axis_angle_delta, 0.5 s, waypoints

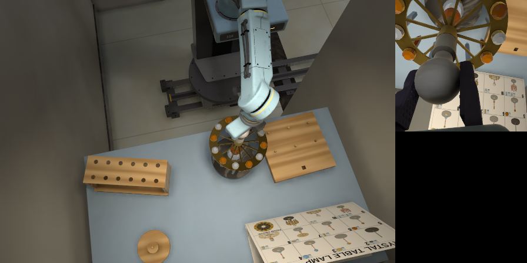R 695 -143 1079, -1 0 -100, -42 91 0, 43. Base. Camera 996 -347 1947, -35 6 -94, 21 98 -2

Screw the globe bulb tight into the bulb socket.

position: 2.2 -0.2 0.0; rotation: -0.01 0.00 -1.00 63.4; gripper: 3.8
base: 0.0 0.0 0.0
